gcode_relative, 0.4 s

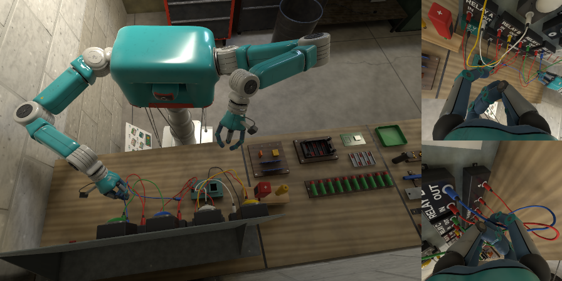R 568 -128 1026, 45 45 -77, -89 25 -38, 0, tips 0 22 80, 5 0 121, 0 -7 98, -5 0 122. L 424 249 1194, 58 -18 -80, 76 -24 60, 0, tips 0 -22 80, 15 0 123, 0 8 98, -15 0 123. Base. Camera 712 187 1860, -42 1 -91, 0 100 1

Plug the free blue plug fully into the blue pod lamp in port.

T1 G91 G1 X-7.0 Y-6.2 Z-0.1 A-1.1 B0.4 C-1.1 S0.0
